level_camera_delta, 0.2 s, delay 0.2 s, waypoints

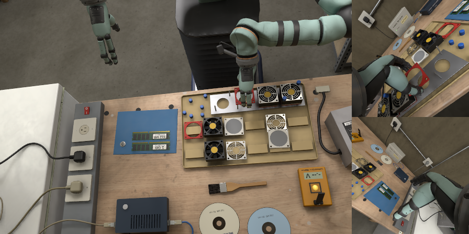R -291 655 497, 0 100 0, -3 0 -100, 81, tips 13 -10 103, 18 89 104, 3 90 105. L 29 958 472, -2 100 -1, -2 1 100, 55, tips 13 -7 105, 18 -74 105, 3 -74 105. Camera 1900, -18 90 39, 98 20 0

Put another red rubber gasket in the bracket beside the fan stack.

R501500500500500500500 L500534500499501498486t501478497i500515499m500508499
